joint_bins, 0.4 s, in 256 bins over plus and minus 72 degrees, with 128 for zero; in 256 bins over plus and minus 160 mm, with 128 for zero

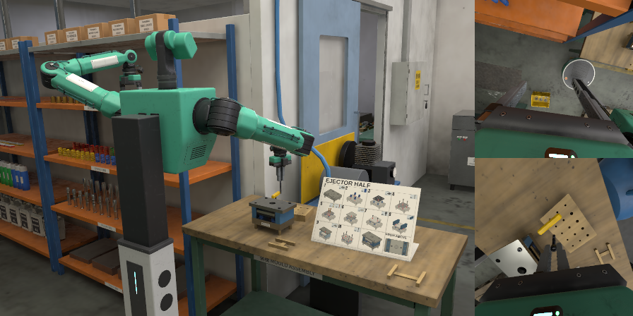R joints 67 20 -78 67 -111 84 -21, 699 -118 211, 0 0 -100, 92 -39 0, 12. L joints 42 123 -18 120 125 -100 17, 301 505 642, 0 0 -100, 0 -100 0, 110. Torso joints 867. Base. Camera -1069 -1122 773, 79 57 -22, 58 -82 -4

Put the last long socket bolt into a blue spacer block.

125 139 127 162 127 134 150 0 128 128 128 128 128 128 128 255 128 128 128 128
